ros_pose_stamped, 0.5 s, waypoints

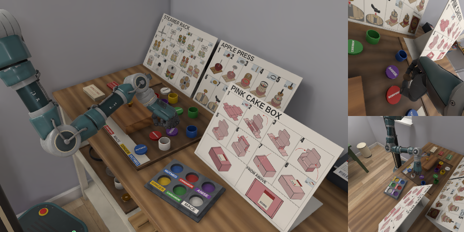R 420 -468 58, -1 -1 -100, 37 -93 0, 7, tips 17 31 106, 18 61 108, 6 44 67, -10 41 60, -22 41 54. Base. Camera -353 -976 812, 68 42 -60, 53 -85 1
pose: {position: {x: 0.4197, y: -0.4685, z: 0.0576}, orientation: {x: 0.982, y: 0.187, z: -0.007, w: 0.002}}
gripper: {position: 0.0073}
thumb: {thumb_x: 0.0174, thumb_y: 0.0306, thumb_z: 0.1057}
index: {index_x: 0.0183, index_y: 0.0613, index_z: 0.1083}
middle: {middle_x: 0.0064, middle_y: 0.0445, middle_z: 0.0665}
ring: {ring_x: -0.0100, ring_y: 0.0409, ring_z: 0.0596}
little: {little_x: -0.0217, little_y: 0.0405, little_z: 0.0540}
base: {forward: 0.0000, left: 0.0000, turn_left: 0.000}

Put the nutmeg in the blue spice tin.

pose: {position: {x: 0.4856, y: -0.5442, z: 0.0818}, orientation: {x: 0.954, y: 0.299, z: -0.005, w: 0.003}}
gripper: {position: 0.0047}
thumb: {thumb_x: 0.0173, thumb_y: 0.0310, thumb_z: 0.1048}
index: {index_x: 0.0179, index_y: 0.0584, index_z: 0.1067}
middle: {middle_x: 0.0065, middle_y: 0.0445, middle_z: 0.0664}
ring: {ring_x: -0.0101, ring_y: 0.0412, ring_z: 0.0595}
little: {little_x: -0.0207, little_y: 0.0405, little_z: 0.0548}
base: {forward: 0.0000, left: 0.0004, turn_left: 0.000}
